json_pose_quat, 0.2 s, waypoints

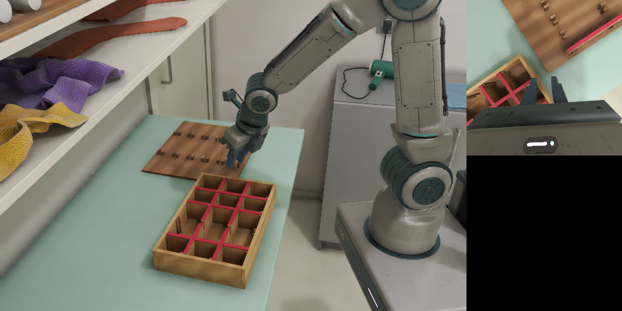R 409 -218 959, 23 -30 -93, -80 -61 0, 26. Base. Camera 523 726 1561, -10 -84 -53, -99 12 -1
{"arm": {"position": [0.409, -0.218, 0.959], "rotation": [0.086, 0.879, -0.435, 0.173], "gripper": 0.026}, "base": [0.000, 0.000, 0.000]}

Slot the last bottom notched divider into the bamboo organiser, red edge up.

{"arm": {"position": [0.403, -0.243, 0.957], "rotation": [0.102, 0.842, -0.504, 0.164]}}
